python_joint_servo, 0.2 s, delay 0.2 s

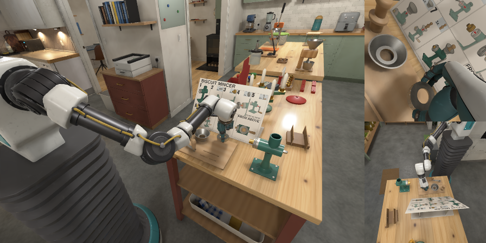R joints 20 48 75 56 -69 -32, 477 -548 947, -7 -11 -99, 95 29 -10, 52, tips 15 13 124, 24 81 125, 6 81 125, -11 43 57, -22 42 52. Torso joints 448. Base. Camera -173 -700 1492, 71 42 -56, 46 -89 -8
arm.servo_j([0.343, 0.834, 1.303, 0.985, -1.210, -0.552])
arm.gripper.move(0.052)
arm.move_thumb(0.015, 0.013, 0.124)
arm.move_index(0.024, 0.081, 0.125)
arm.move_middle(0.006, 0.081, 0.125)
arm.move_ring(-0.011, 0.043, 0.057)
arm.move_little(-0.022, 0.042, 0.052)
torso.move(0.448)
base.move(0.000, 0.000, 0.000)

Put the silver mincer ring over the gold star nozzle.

arm.servo_j([0.462, 0.739, 1.288, 0.698, -1.440, -0.715])
arm.gripper.move(0.037)
arm.move_thumb(0.016, 0.034, 0.121)
arm.move_index(0.023, 0.071, 0.124)
arm.move_middle(0.006, 0.071, 0.123)
arm.move_ring(-0.011, 0.043, 0.056)
